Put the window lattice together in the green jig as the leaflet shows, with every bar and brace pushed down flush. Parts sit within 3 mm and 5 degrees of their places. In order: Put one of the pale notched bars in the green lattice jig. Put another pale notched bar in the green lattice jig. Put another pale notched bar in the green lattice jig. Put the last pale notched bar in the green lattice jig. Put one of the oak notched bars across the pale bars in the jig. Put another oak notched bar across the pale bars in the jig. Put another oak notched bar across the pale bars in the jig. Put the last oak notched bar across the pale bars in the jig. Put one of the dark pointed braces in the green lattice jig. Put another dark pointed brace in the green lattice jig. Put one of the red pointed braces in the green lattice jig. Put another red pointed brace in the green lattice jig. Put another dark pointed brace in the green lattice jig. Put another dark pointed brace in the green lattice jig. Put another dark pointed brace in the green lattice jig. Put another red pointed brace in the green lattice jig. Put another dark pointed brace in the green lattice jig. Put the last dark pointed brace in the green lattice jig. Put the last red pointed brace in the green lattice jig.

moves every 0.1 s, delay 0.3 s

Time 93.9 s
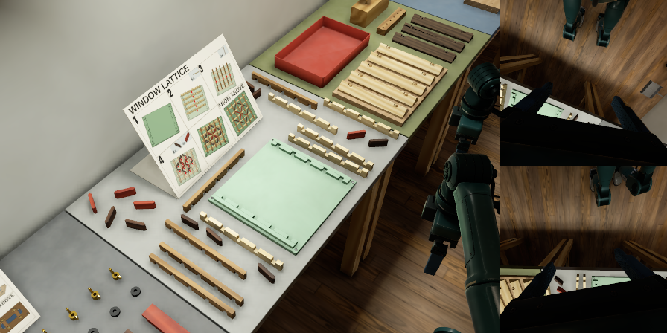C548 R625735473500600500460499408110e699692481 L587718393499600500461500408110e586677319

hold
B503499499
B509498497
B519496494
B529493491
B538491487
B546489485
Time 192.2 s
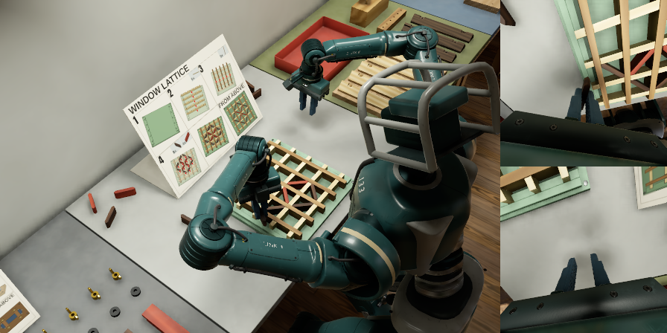C548 R542776558500600501425500566027e617717561 L504773459508599486595497531009e478706399

L497508518500506501500e505502520
L498506507
hold
L500501500500500500500
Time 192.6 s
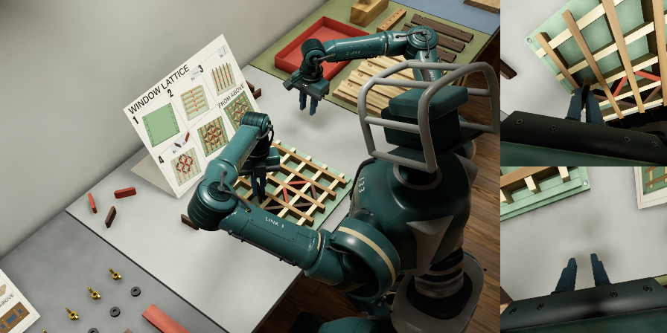C548 R542776558500600500425500566027e617717561 L502775475502599483599500514009e480708414

hold
hold
hold
L499505500
L499509501
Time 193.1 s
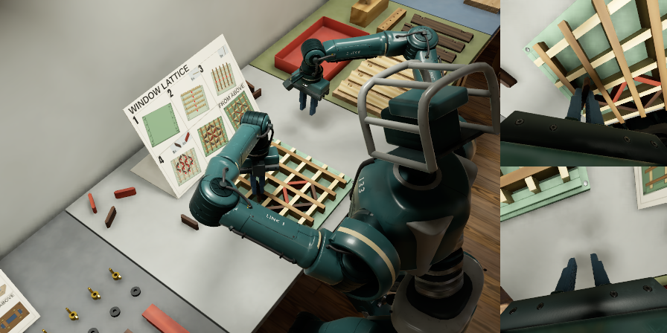C548 R542776558500600500425500566027e618717561 L502776476502599483599500513009e480708415

L499511501
L500511500
L500512500
L500513500
L500513500
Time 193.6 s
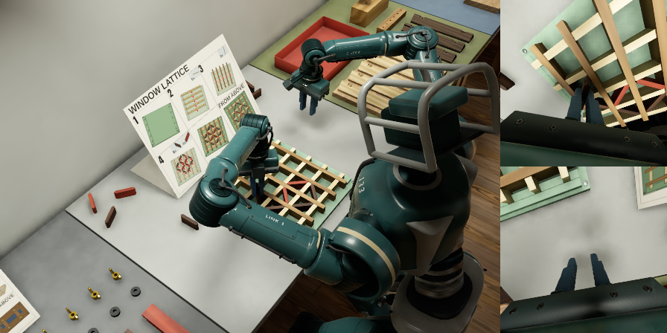C548 R542776558500600500425500566027e618717561 L502780476502599483599500513009e480710416

L500512500
L500509500
L500506500
hold
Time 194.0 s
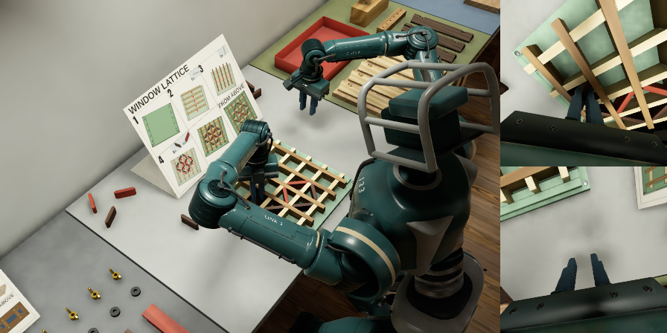C548 R542776558500600500425500566027e618717561 L502785476502599483599500513009e479712417

hold
L500502500499500500510
L500501500499500500506
hold
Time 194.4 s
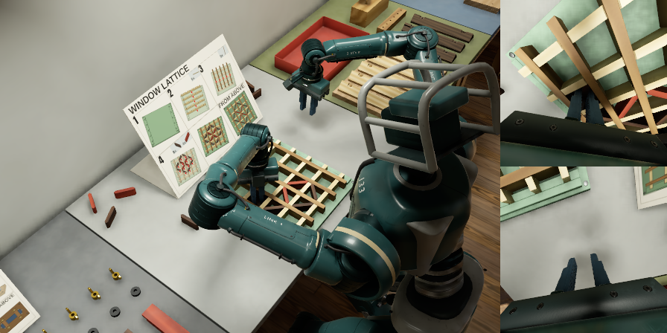C548 R542776558500600500425500566027e617717561 L502787476502599483599501513009e479713417

L500498499
L500493499
L498488499
L491481498501501500500
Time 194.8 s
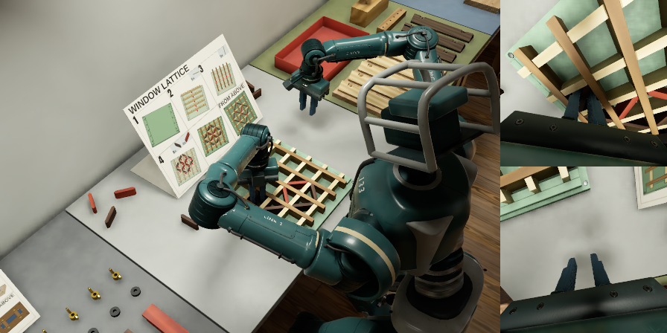C548 R542776558500600500425500566027e618717561 L502787476502598482599501513015e479713417

L480477495502502500500
L464480492502504500500
L452488489503505499511
L445494487503506499500e493504473
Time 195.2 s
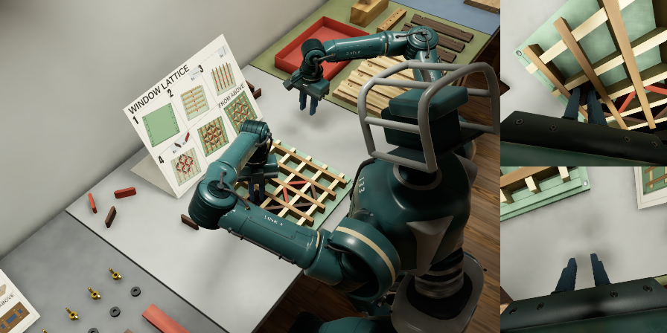C548 R542776558500600500425500566027e618717561 L499781476501599483599501512015e479710413

L444497486503506500500e495503476
L444498487503506500500
L444499487503506500500
L444499487503506500500
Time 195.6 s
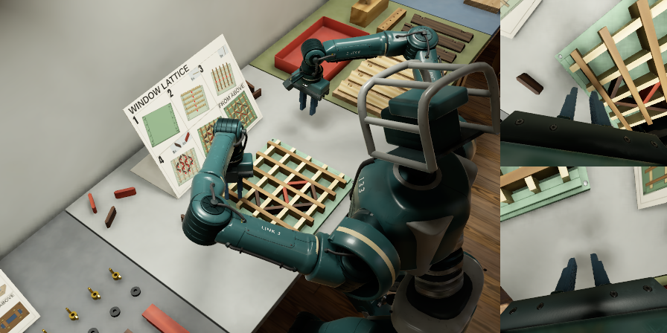C548 R542776558500600500425500566027e617717561 L479776471501599487600499505026e476711402

L444500487503506501500
L444501487503506501500
L445503487503506500500
L444504487504506500500
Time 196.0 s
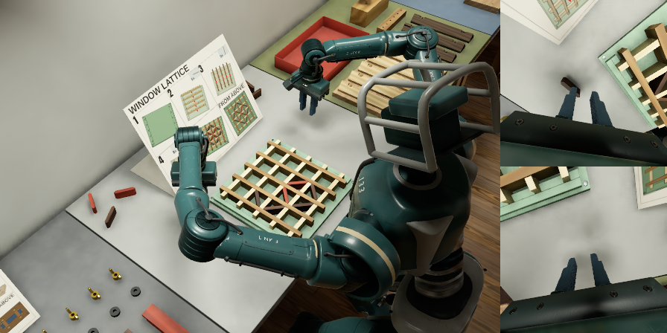C548 R542776558500600500425500566027e618717561 L456776465501600491600499496026e475715397

L445505487504506501500
L448506489503506501500
L454508491502505501500
L467509493502504501500
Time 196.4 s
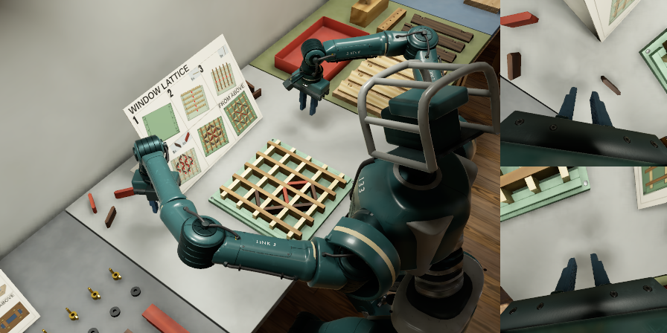C548 R542776558500600500425500566027e618717561 L430777458501600496599499487026e473720398

L480508496
L492505499
hold
L500500501
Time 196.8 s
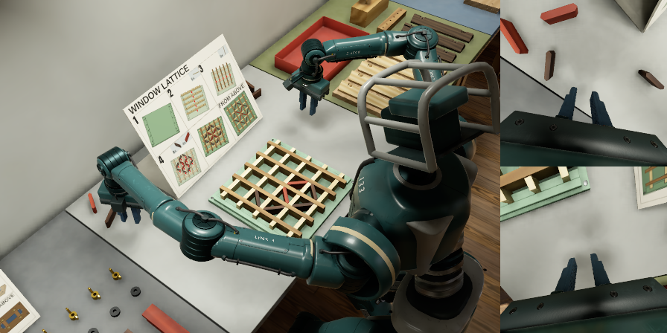C548 R542776558500600500425500566027e617717561 L417780454500600499598499481026e473725406

hold
hold
hold
B509501500
B525501499
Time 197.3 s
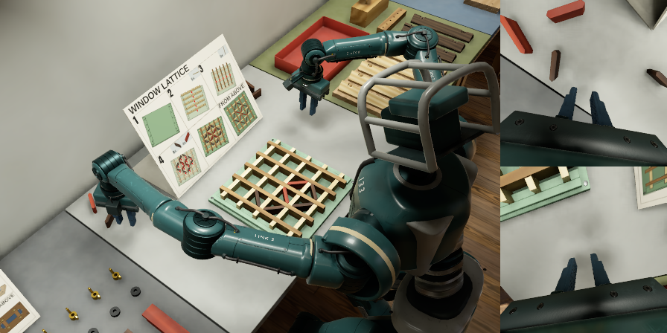C548 R542776558500600500425500566027e617717561 L415781454500600499598500481026e474725407

B539501499
B542501499
B534501499
B517501500
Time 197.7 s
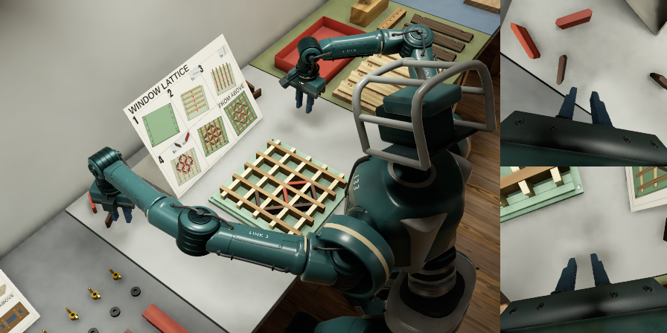C548 R535776563500600501425500567027e611717566 L408781459499600499598500481026e466725412

hold
hold
hold
hold
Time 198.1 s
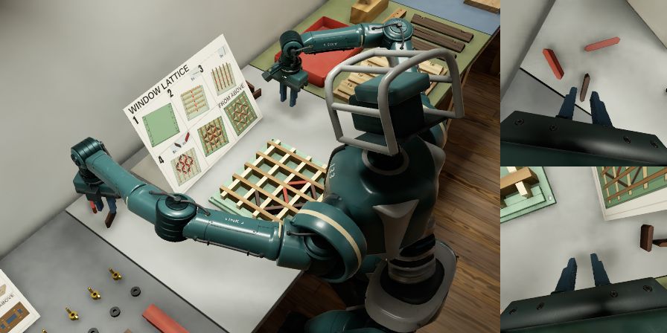C548 R527776569500600500425500567027e603717571 L401781465500600499598500481026e459725417

hold
hold
L500506501
L499513502
L499517502
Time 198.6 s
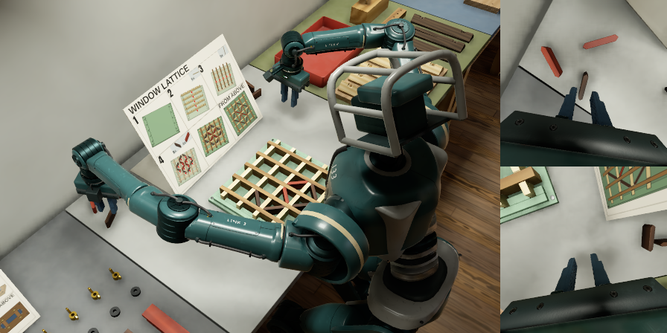C548 R528776568500600500425500567027e604717570 L401781464500600499598500481026e459725417

L500516500
L500512500
L500509500
L500505500
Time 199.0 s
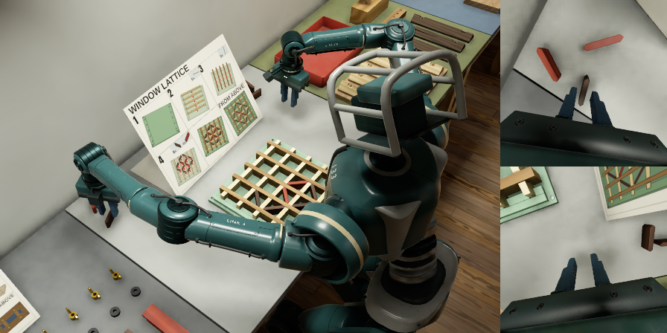C548 R528776568500600500425500567027e604717570 L401787465500600499598500481026e459728418

L500503500
hold
hold
L500499500500500500474
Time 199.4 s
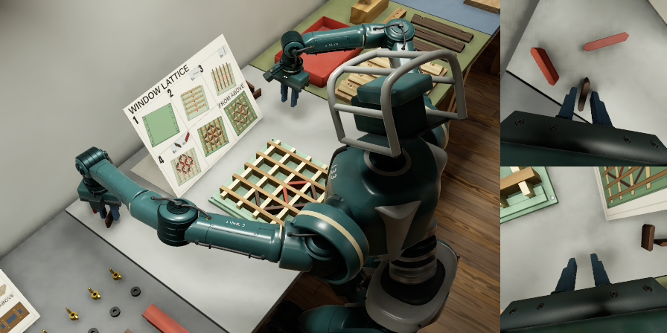C548 R528776568500600500425500567027e604717571 L401790465500600499598500481026e459729418

hold
hold
hold
hold
hold
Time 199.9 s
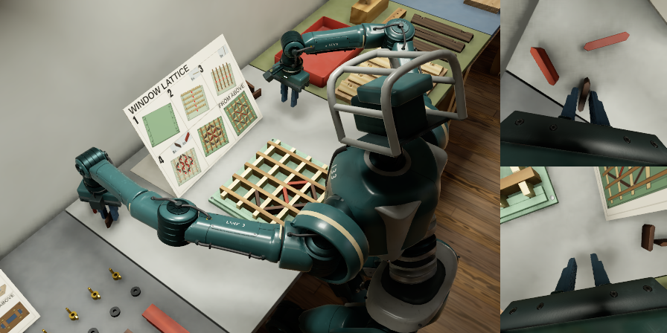C548 R528776568500600500425500567027e604717570 L401790465500600499598500481012e459729418

hold
L500495500
L500489500
L501479500
L505473500
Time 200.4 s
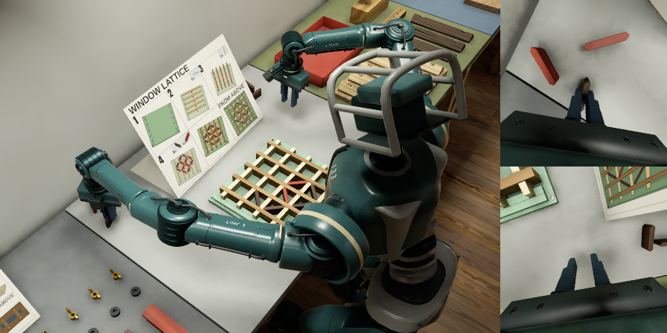C548 R528776568500600500425500567027e604717570 L401789465500600499598500481009e459729418

L519476498500499500500
L533485497500498500500
L544491496500497500500
L550493498500497499500
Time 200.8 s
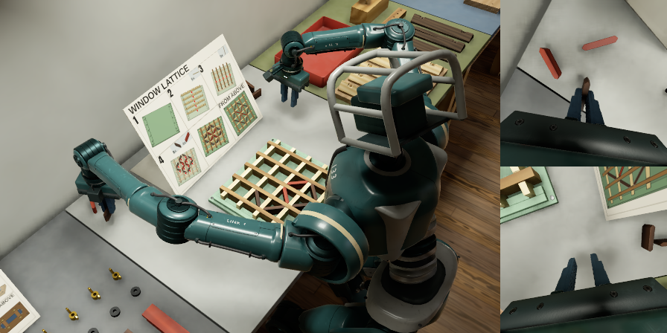C548 R528776568500600500425500567027e604717570 L404780465499600499598500482009e459724414

L554494501500496499500
L556494504500496499500
L556495507500495499500e503491487
L556495511500495499500e503489496
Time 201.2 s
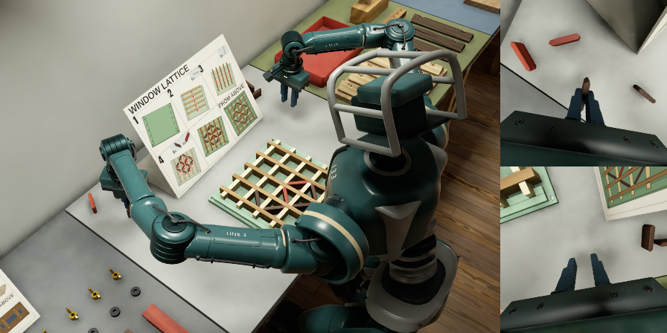C548 R528776568500600500425500567027e604717570 L424776464499600499599501486009e459720398

L555496515500495499500
L553497520500495499500
L551497523500495499500
L550498525500494499500
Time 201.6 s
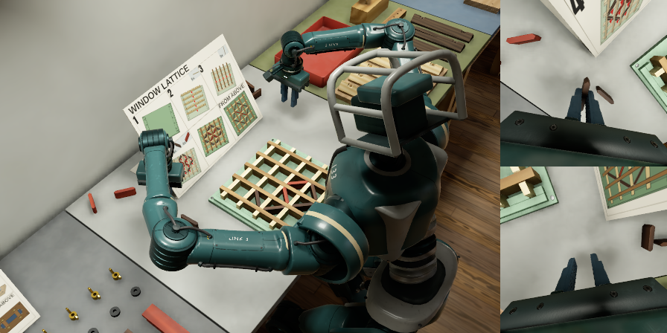C548 R528776568500600500425500567027e604717570 L446774469499600500600501493009e460716395

L549499527500494500500
L549499529500494500500e505489534
L548500529500494500500e507489536
L549501528500494500500e509490538
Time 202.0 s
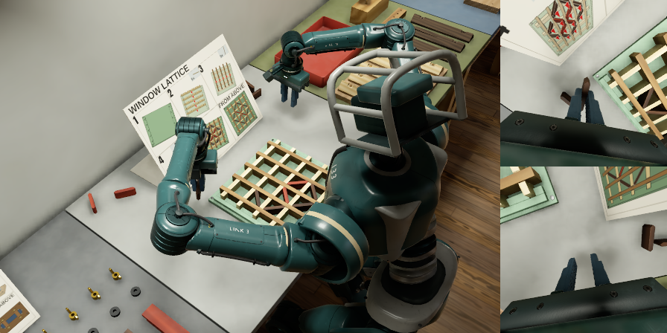C548 R528776568500600500425500567027e603717571 L467773480499600500600501501009e461713405

L548503526500495499500e510493537
L545505522500495499500
L538506516501496500500
L526506509501497500500
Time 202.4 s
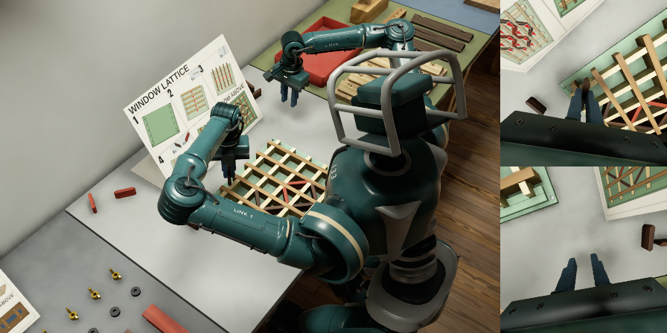C548 R528776568500600501425500567027e603717570 L487773492499600500600501509009e464708421

L514505505
L505503502
hold
hold
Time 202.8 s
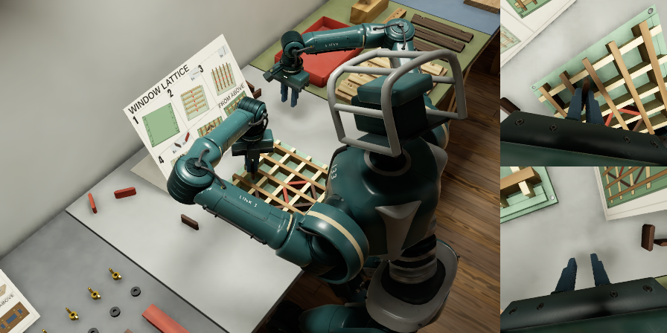C548 R528776568500600500425500567027e603717571 L499776496499600501599501513009e467708430

L500505499
L500510499
L500512499499501500500
L500510500
L500511500
